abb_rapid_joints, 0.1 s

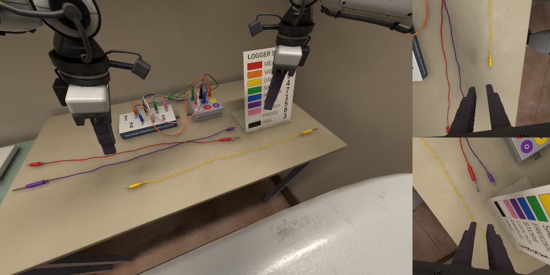R joints 127 60 -114 102 -72 98 -12, 429 -341 1032, -2 -4 -100, 77 -64 1, 21. L joints 125 19 -112 97 -63 93 -16, 422 128 1028, -2 27 -96, -99 -10 -1, 21. Torso joints 337. Base. Camera 143 -26 1303, 61 -22 -76, -34 -94 0
T_ROB_R: MoveAbsJ [127.2,60.3,-114.1,102.0,-72.2,97.5,-11.8], vmax, fine, tool0;
T_ROB_R: g_MoveTo 20.7;
T_ROB_L: MoveAbsJ [124.9,19.5,-112.1,97.3,-63.0,93.2,-15.6], vmax, fine, tool0;
T_ROB_L: g_MoveTo 20.6;
Set_torso [337.4];
Set_base [0.0,0.0,0.0];

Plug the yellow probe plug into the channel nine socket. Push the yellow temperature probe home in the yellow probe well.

T_ROB_R: MoveAbsJ [128.4,64.3,-116.0,103.7,-78.9,107.3,-26.8], vmax, fine, tool0;
T_ROB_L: MoveAbsJ [122.8,10.8,-115.4,101.1,-65.2,95.8,-11.4], vmax, fine, tool0;
Set_base [0.1,0.0,0.0];
